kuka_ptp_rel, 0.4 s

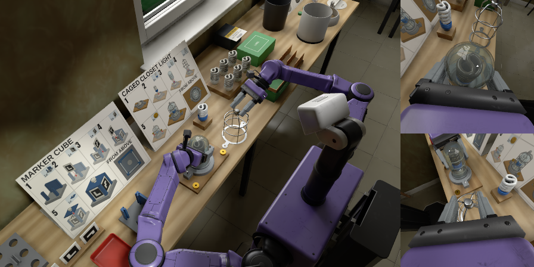R joints 109 90 77 111 118 75 -83, 467 -278 166, 23 79 -57, 96 -27 1, 45. L joints 94 38 83 106 105 38 -38, 496 -62 109, 11 -81 -57, -99 -14 1, 83. Torso joints 593. Base. Camera 28 540 1153, 38 -49 -78, -79 -61 -1

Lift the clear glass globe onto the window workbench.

R: PTP_REL {A1 1.36, A2 -0.18, A3 1.15, A4 -0.72, A5 -0.76, A6 2.83, A7 0.52}
R: GRIP(44.9)
L: PTP_REL {A1 1.30, A2 0.18, A3 0.65, A4 0.25, A5 0.34, A6 1.20, A7 0.45}
L: GRIP(77.2)
